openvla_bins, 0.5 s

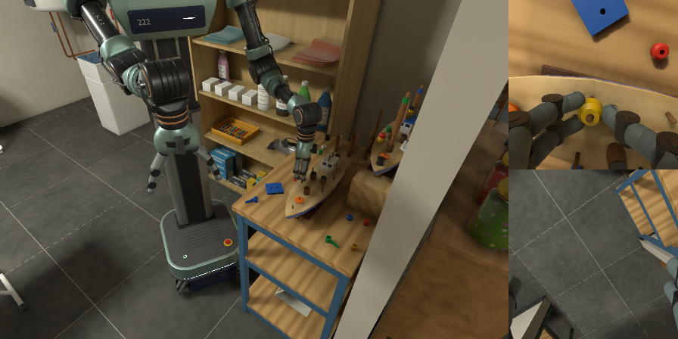R -158 24 669, 0 79 62, 92 -24 30, 126, tips 0 -75 146, 12 74 147, -12 74 147. L 176 19 1066, 3 83 56, 46 -51 73, 14, tips 0 16 145, 12 -15 146, -12 -15 146. Base. Camera 785, 0 -79 -62

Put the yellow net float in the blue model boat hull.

128 128 128 128 128 128 255 128 128 128 128 128 128 128 128 128 128 139 137 128 128 128 0 128 128 128 128 128 128 128 128 128 128 128 128
